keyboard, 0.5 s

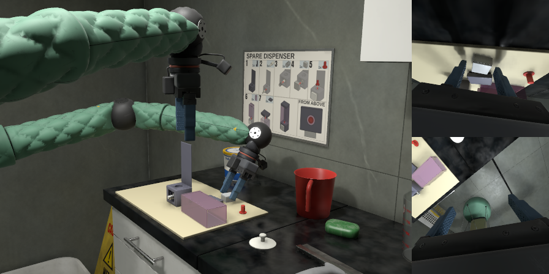R -45 155 856, 0 100 0, 21 0 -98, 110. L 73 433 1245, -46 87 -19, 39 0 -92, 57. Base. Camera 465, 0 20 98, 100 0 0

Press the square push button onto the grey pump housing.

L> x32
